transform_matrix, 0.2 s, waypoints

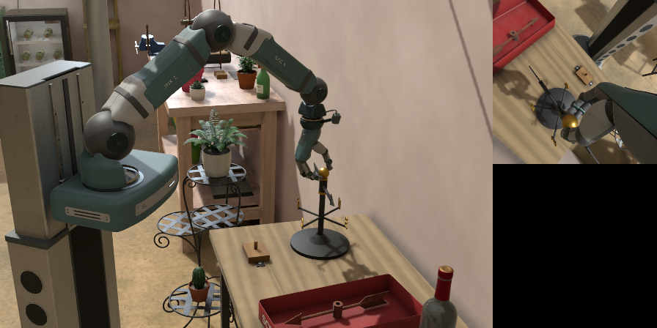R 452 456 239, 48 36 -80, -64 -48 -60, 26, tips 15 26 125, 24 66 125, 6 67 126. Base. Camera 776 -1085 897, -31 87 -38, 94 34 0
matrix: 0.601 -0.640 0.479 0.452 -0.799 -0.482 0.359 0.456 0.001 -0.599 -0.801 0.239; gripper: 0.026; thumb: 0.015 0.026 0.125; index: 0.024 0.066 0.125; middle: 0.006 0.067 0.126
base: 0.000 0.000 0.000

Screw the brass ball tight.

matrix: 0.430 -0.723 0.541 0.452 -0.903 -0.345 0.256 0.457 0.001 -0.599 -0.801 0.240; gripper: 0.010; thumb: 0.016 0.034 0.123; index: 0.023 0.063 0.125; middle: 0.006 0.064 0.125
